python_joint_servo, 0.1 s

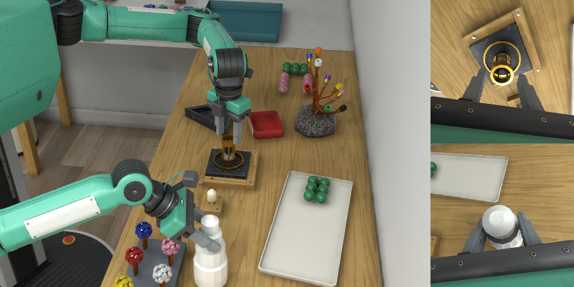R joints 69 24 -66 84 -124 59 18, 778 -30 136, 56 43 -71, 61 -79 0, 48. L joints 72 52 -66 102 -99 101 127, 588 305 120, 0 0 -100, 99 -16 0, 50. Torso joints 628. Camera 1240 -658 924, -48 66 -58, 82 58 -1
right.servo_j([1.212, 0.426, -1.151, 1.460, -2.165, 1.025, 0.312])
right.gripper.move(0.048)
left.servo_j([1.251, 0.914, -1.159, 1.782, -1.730, 1.758, 2.224])
left.gripper.move(0.050)
torso.move(0.628)

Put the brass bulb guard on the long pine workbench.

right.servo_j([1.213, 0.428, -1.150, 1.465, -2.165, 1.026, 0.314])
right.gripper.move(0.037)
left.servo_j([1.216, 0.921, -1.169, 1.788, -1.758, 1.718, 2.228])
left.gripper.move(0.048)
